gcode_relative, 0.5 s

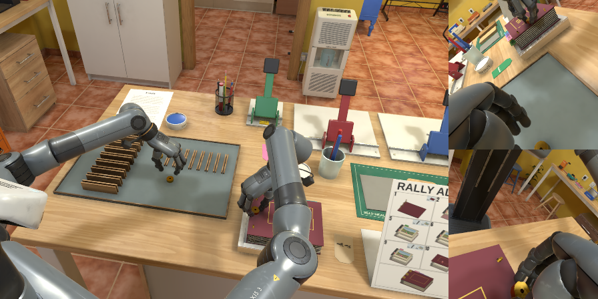R 617 -105 92, 0 1 -100, -78 63 1, 17, tips 17 29 123, 25 62 124, 6 62 124, -13 41 65. L 639 227 68, 0 2 -100, -41 91 2, 36, tips 16 -21 124, 26 -73 125, 6 -73 125, -13 -40 66. Base. Camera 12 -329 870, 66 37 -65, 50 -86 3

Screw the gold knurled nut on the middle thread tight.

T1 G91 G1 X-0.9 Y1.1 Z-0.5 A-0.5 B-0.2 C-47.4 S1.1
T1 M100 (thumb) 0.0 2.2 0.0
T1 M100 (index) 0.7 -0.3 0.5
T1 M100 (middle) 0.0 -1.2 -0.3
T1 M100 (ring) -0.1 0.1 -4.7
T2 G91 G1 X0.0 Y0.0 Z0.0 A0.0 B0.0 C0.0 S35.8
